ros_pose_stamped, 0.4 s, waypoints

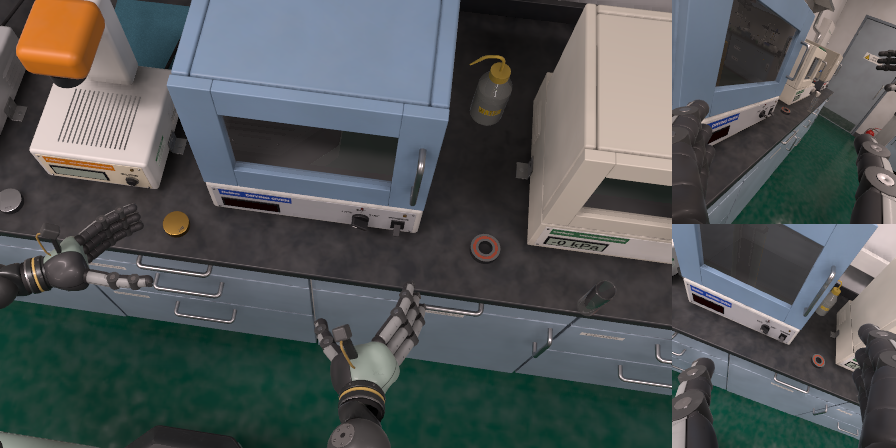R 374 -437 389, 86 5 -50, 28 -87 40, 126, tips 0 -75 145, 23 74 147, 0 74 147, -23 74 147. L 462 -39 280, 45 -89 -7, -83 -45 32, 126, tips 0 76 145, 23 -74 147, 0 -74 147, -23 -74 147. Camera 93 -435 1378, 39 6 -92, 15 -99 0
right_pose: {position: {x: 0.3738, y: -0.4373, z: 0.3894}, orientation: {x: 0.836, y: 0.229, z: 0.488, w: 0.103}}
right_gripper: {position: 0.1261}
right_thumb: {thumb_x: 0.0000, thumb_y: -0.0753, thumb_z: 0.1451}
right_index: {index_x: 0.0230, index_y: 0.0736, index_z: 0.1467}
right_middle: {middle_x: 0.0000, middle_y: 0.0736, middle_z: 0.1467}
right_ring: {ring_x: -0.0230, ring_y: 0.0736, ring_z: 0.1467}
left_pose: {position: {x: 0.4625, y: -0.0386, z: 0.2801}, orientation: {x: 0.678, y: -0.277, z: 0.514, w: 0.446}}
left_gripper: {position: 0.1261}
left_thumb: {thumb_x: 0.0000, thumb_y: 0.0758, thumb_z: 0.1449}
left_index: {index_x: 0.0230, index_y: -0.0741, index_z: 0.1465}
left_middle: {middle_x: 0.0000, middle_y: -0.0741, middle_z: 0.1465}
left_ring: {ring_x: -0.0230, ring_y: -0.0741, ring_z: 0.1465}

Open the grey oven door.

right_pose: {position: {x: 0.4113, y: -0.4521, z: 0.3760}, orientation: {x: 0.861, y: 0.165, z: 0.478, w: 0.052}}
right_gripper: {position: 0.1063}
right_thumb: {thumb_x: 0.0000, thumb_y: -0.0619, thumb_z: 0.1454}
right_index: {index_x: 0.0230, index_y: 0.0593, index_z: 0.1470}
right_middle: {middle_x: 0.0000, middle_y: 0.0593, middle_z: 0.1470}
right_ring: {ring_x: -0.0230, ring_y: 0.0593, ring_z: 0.1470}
left_pose: {position: {x: 0.4626, y: -0.0385, z: 0.2797}, orientation: {x: 0.678, y: -0.277, z: 0.514, w: 0.446}}
